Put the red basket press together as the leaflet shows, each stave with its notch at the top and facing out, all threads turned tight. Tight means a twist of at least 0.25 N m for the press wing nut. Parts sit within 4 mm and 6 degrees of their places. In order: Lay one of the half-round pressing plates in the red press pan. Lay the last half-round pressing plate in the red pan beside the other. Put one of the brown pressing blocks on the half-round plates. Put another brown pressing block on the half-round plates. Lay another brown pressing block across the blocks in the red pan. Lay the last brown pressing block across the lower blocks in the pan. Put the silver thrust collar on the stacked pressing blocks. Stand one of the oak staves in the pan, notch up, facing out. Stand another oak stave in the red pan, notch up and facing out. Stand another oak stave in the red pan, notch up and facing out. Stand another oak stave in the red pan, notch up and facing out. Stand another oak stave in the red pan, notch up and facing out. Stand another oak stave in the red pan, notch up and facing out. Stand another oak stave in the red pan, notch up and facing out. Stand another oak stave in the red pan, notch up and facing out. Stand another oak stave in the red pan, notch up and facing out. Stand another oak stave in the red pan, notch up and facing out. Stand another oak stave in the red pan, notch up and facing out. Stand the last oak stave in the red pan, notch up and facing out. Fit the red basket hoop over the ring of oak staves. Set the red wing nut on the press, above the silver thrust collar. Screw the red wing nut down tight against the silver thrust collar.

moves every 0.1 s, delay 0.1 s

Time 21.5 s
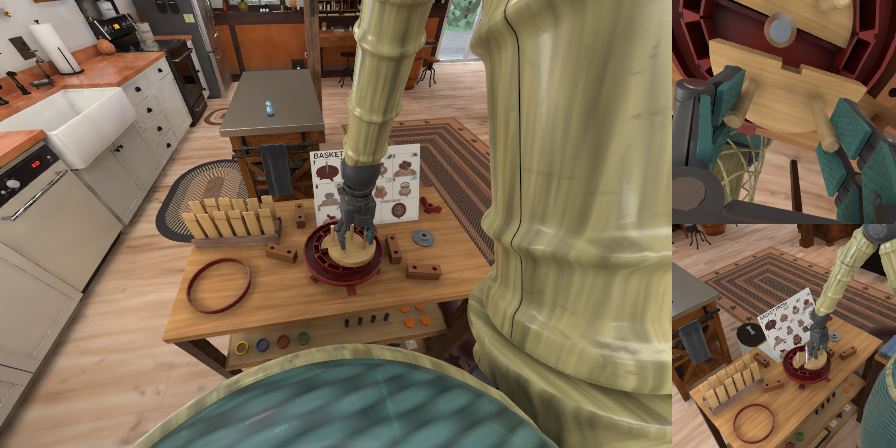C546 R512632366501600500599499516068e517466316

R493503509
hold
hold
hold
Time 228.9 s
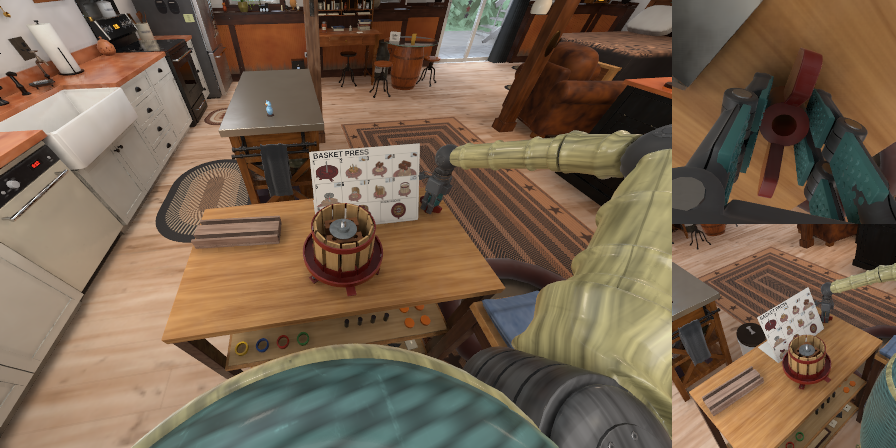C546 R601667440500600500579500561029e646555343

R496445497e511490485
R488438492e512490483
R479439486
R468447478
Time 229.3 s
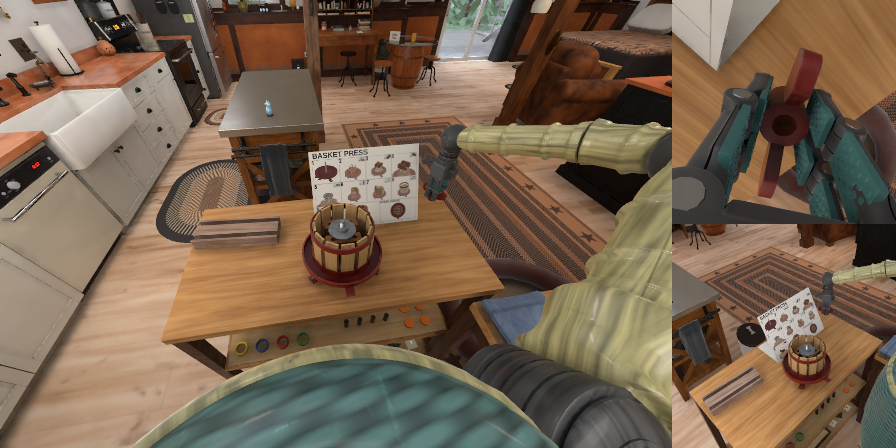C546 R597647438500600501579500561029e649550336

R458455472
R451465467e500490496
R447471465e499492498
R446476465
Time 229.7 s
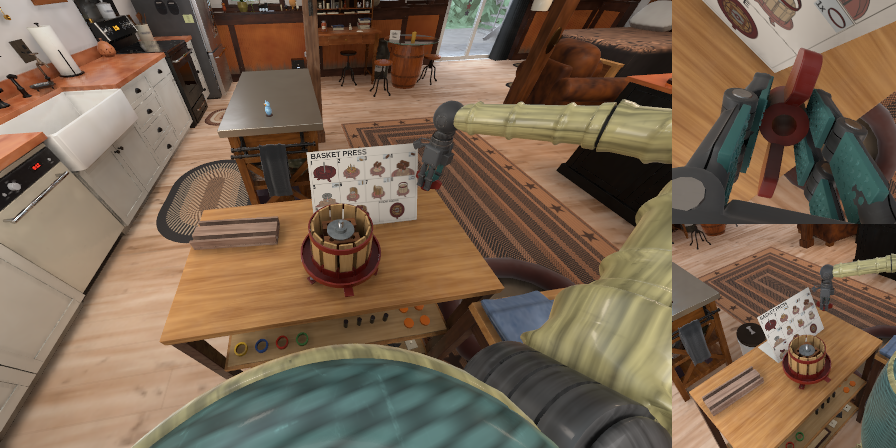C546 R578630426500600500579500561029e648544333

R446477465
R447478464e492485503
R448478465e490486505
R450478465e488484506
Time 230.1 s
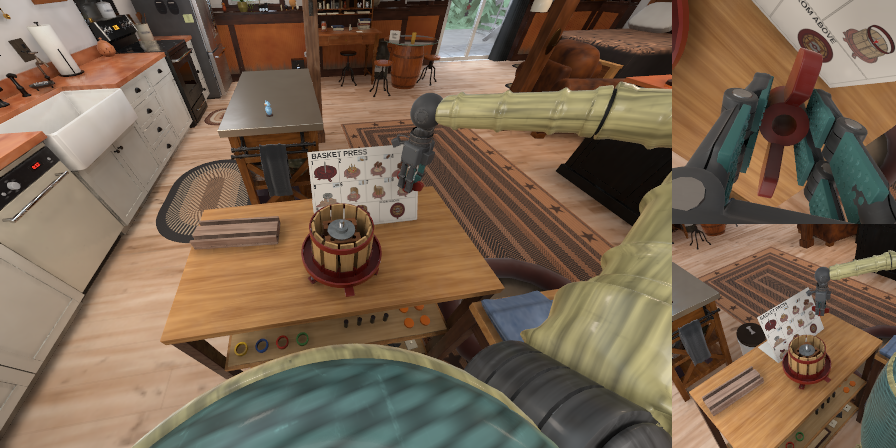C546 R557620411501600500579499561029e645535336

R452480466e484480508
R452484466e479477510
R448487464e474475513
R445491463499499501500
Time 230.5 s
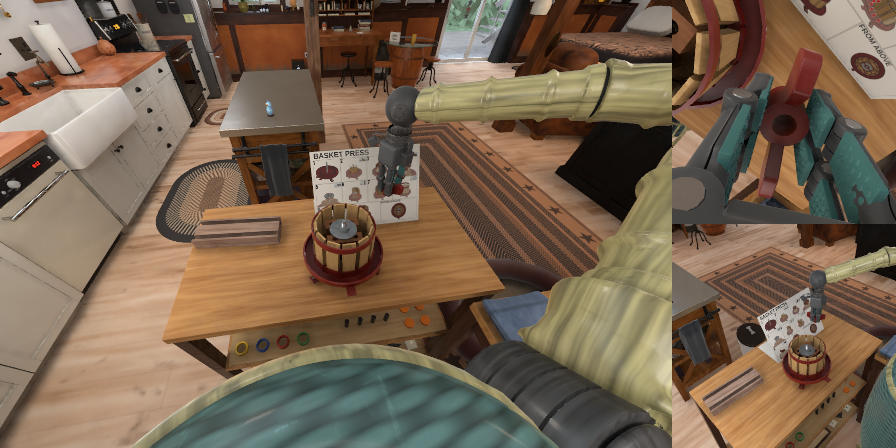C546 R537612397500600500579500561029e636525340

R443497462
R447506464e463480519
R454512468e464486520
R468514478
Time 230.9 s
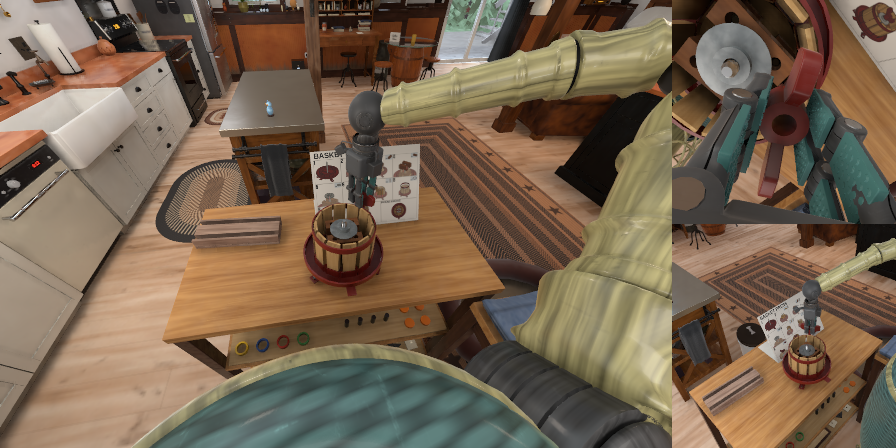C546 R513613381501600500579500562029e621516349

R482513487
R492507494
hold
hold
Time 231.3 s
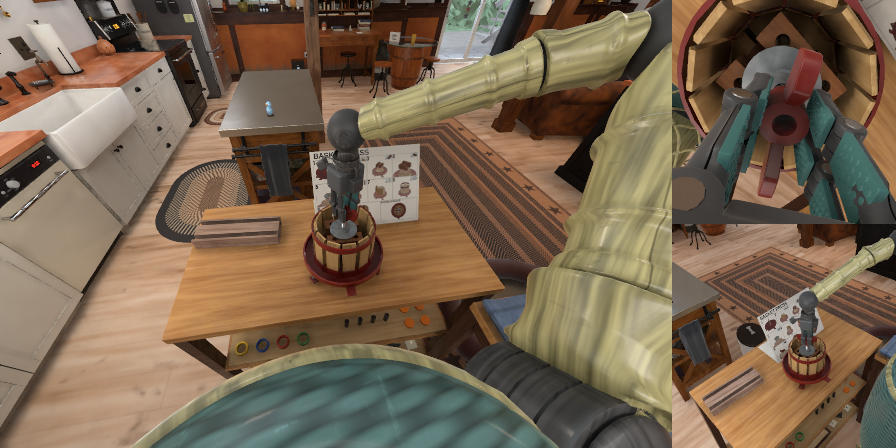C546 R508617378500600499579500562029e616515352

hold
hold
hold
R500499500
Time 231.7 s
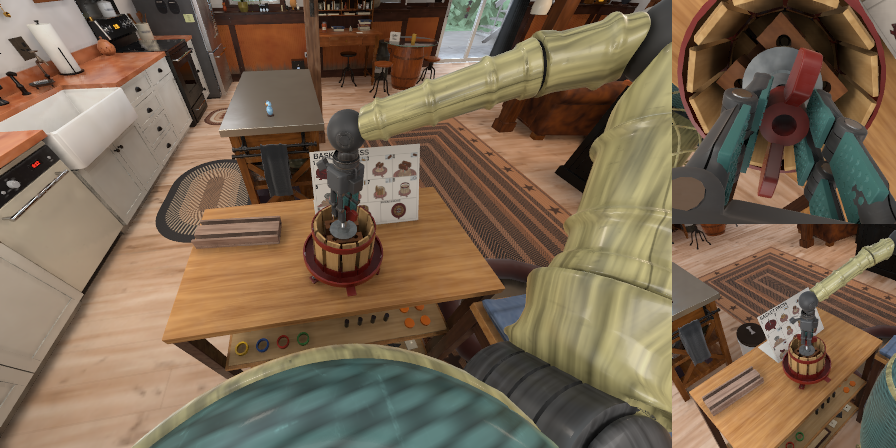C546 R508617378500600499579501562029e616515352

R501500500
hold
hold
hold
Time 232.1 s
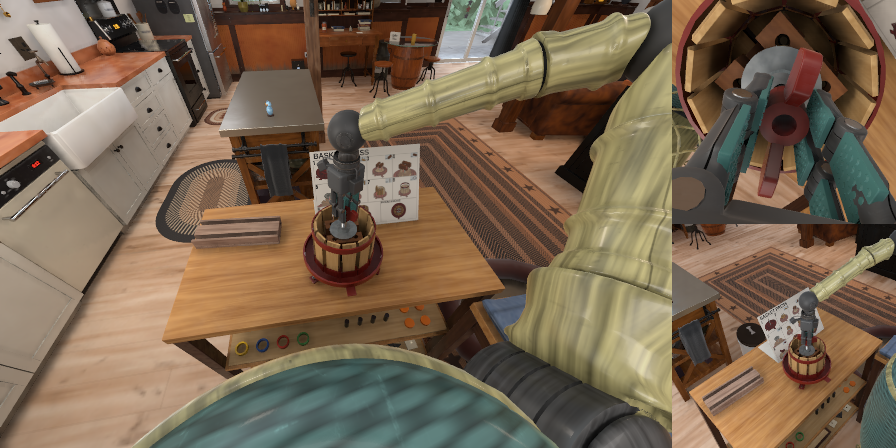C546 R508618378500600499579501562029e616515352

R499500499
R498502498
R498504498
R499504499
R500504499
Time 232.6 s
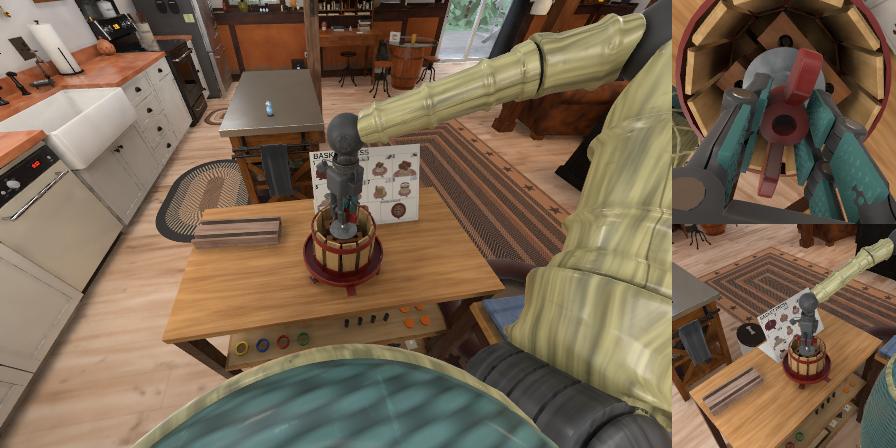C546 R508619377500600499579501562029e615515352

R500504499
R500504500
R499504500
R499498499
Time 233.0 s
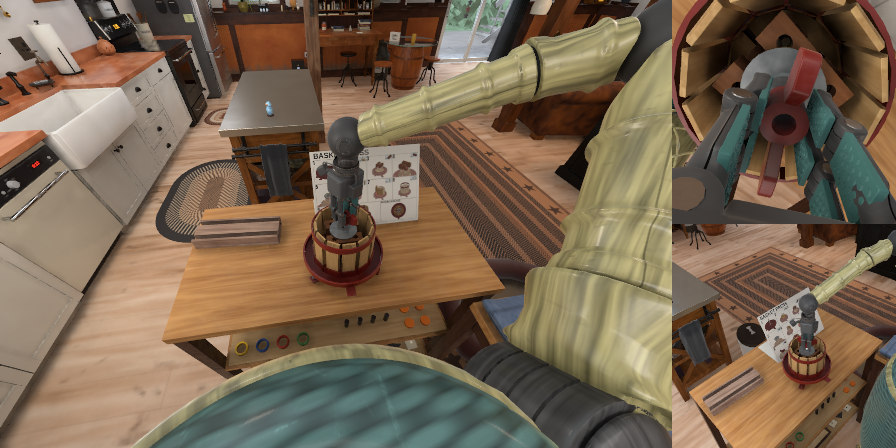C546 R508621377499600499579501562029e615516353

hold
hold
hold
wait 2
R498499499501509501500
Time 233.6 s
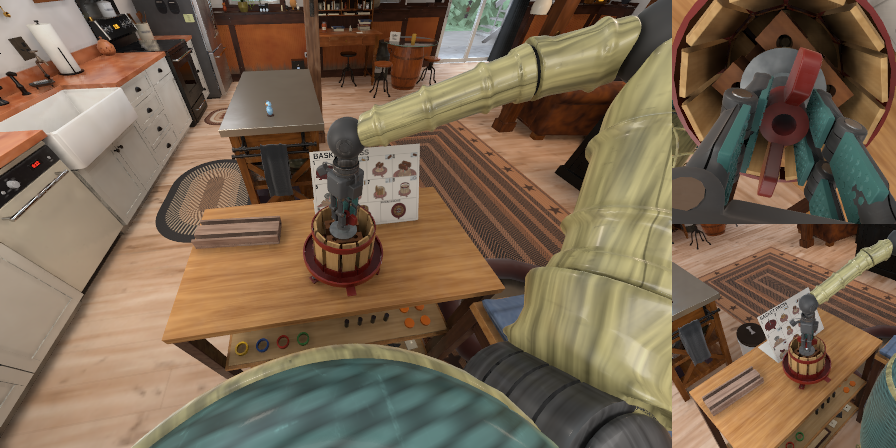C546 R508621377500600499579501562029e615515353

R498499499501521501500
R498500499500533501500e495491497
R498500499500542500500e494490497
R498500499500547501500
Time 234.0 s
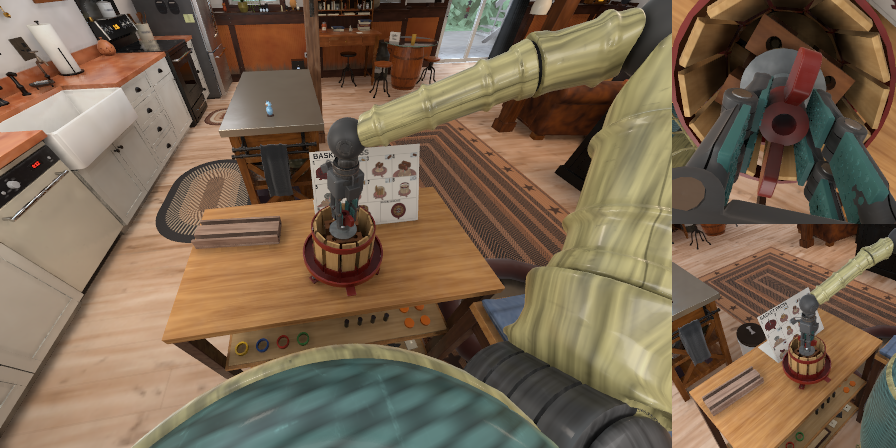C546 R508621377499600500596501529029e613512351

R498500499499550501500e490483495
R499500499499549501500
R499500499500544501500e491485494
R499500499500527501500
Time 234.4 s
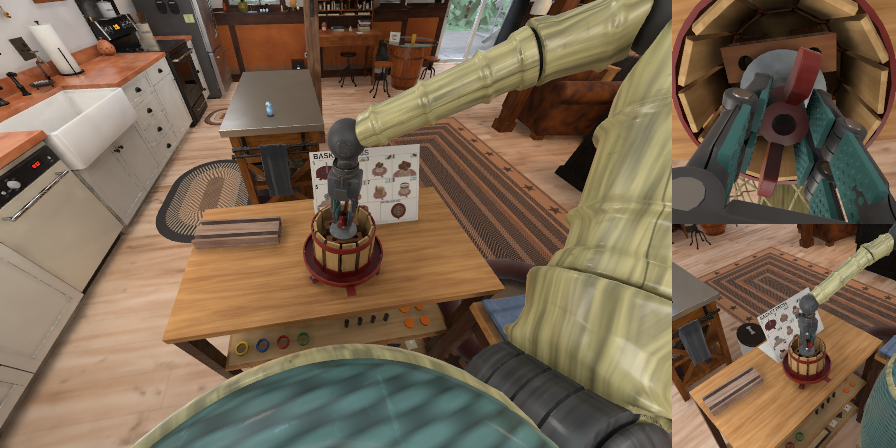C546 R508622377500600500591500458029e608504349

hold
hold
R498499499500500501500
R499499499500500500500
hold
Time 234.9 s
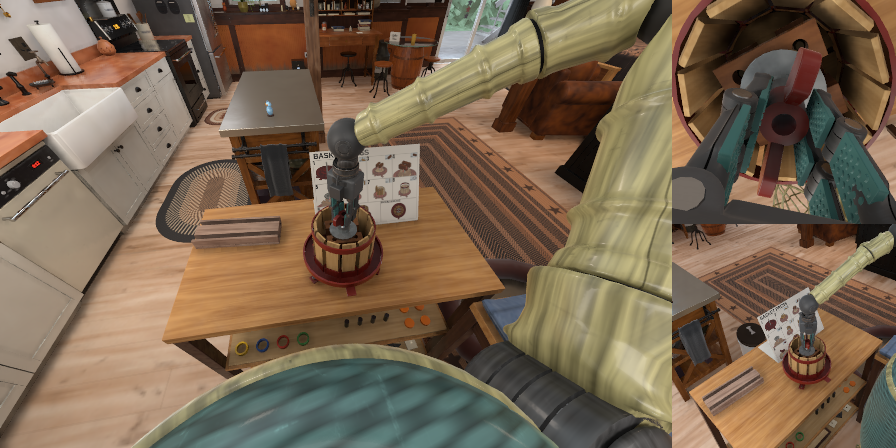C546 R508621377500600500583500444029e607503349

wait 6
R499499499500500500540
R499500499500500500540
R499500499500499501540
R499500500500499501540
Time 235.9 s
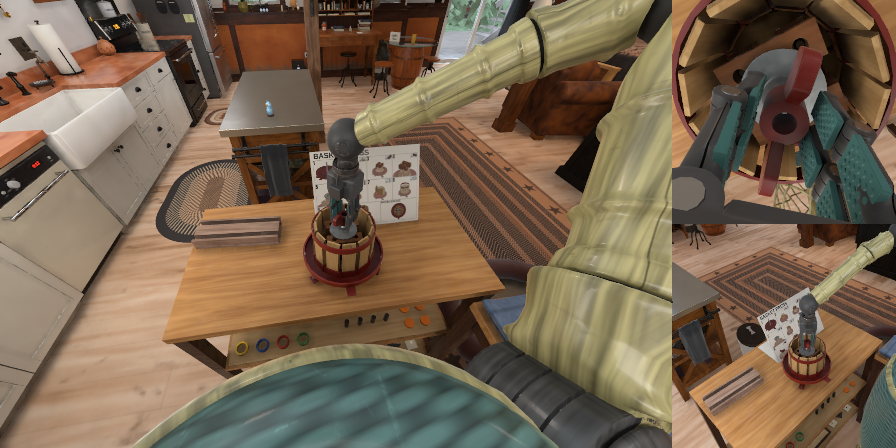C546 R508621377500600500583500444063e608503349

R500500500500500500540
hold
hold
hold
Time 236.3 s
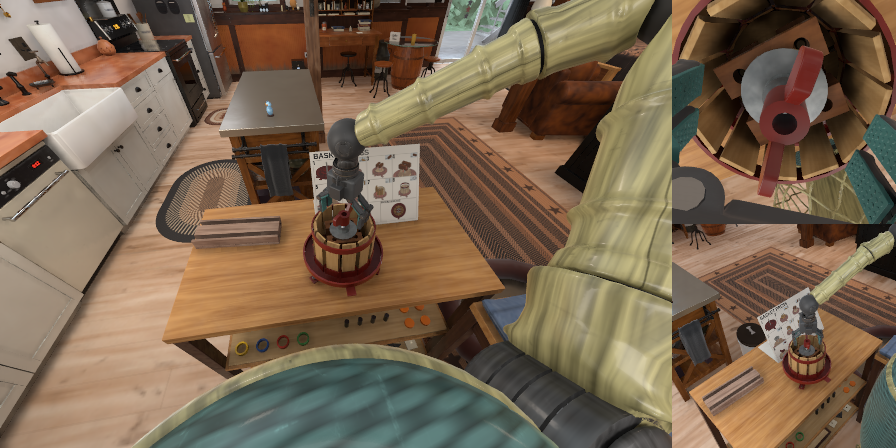C546 R508621377499600500583501444112e608503349

hold
R512498503500498500500
R531494508500496500500e535511486
R542494512500494500500e545517482
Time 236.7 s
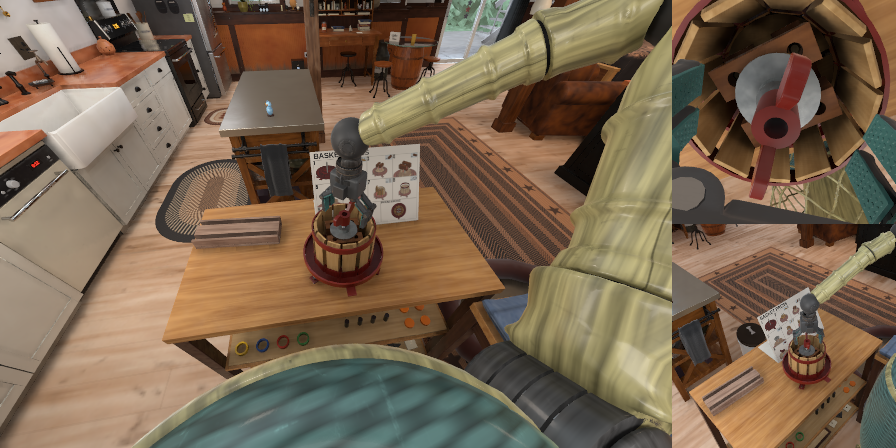C546 R514620379499600500585501447112e615505346

R541498516500493500500e539519485
R534501510500493499500e532517486
R526500499500492499500e528514485
R520500483500492499500e524510485
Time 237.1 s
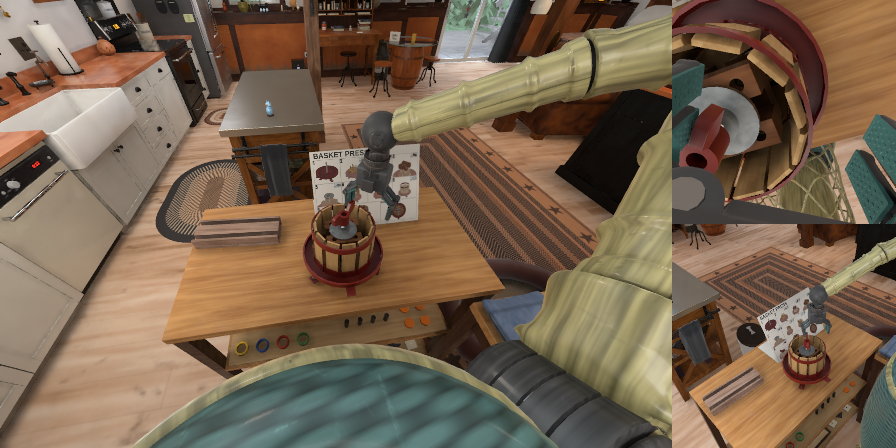C546 R529620382498600500590501457112e631513338

R513500471500492499500e519506486
R503501464500492499500e511501490
R491500461500492499500e502496495
R482500463500492499500e490490503
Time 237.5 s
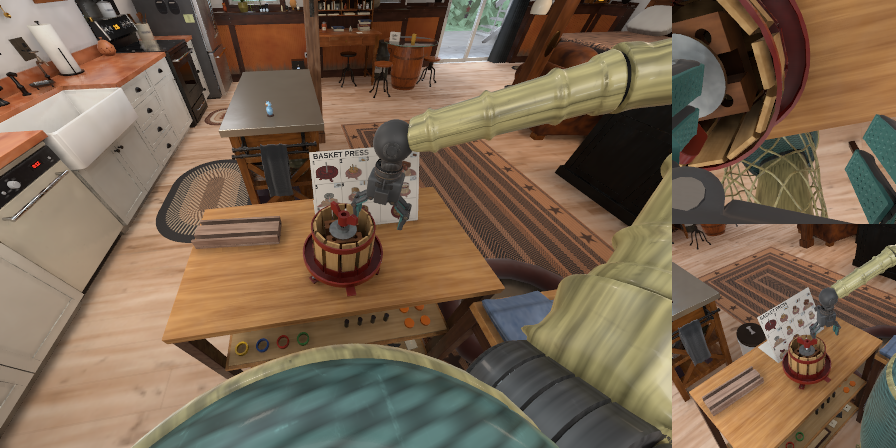C546 R530620368499600500595501468112e635514334

R476500470500492500500e481486509
R473500484500492500500e475486514
R472501497499491500500
R474501513499491500500
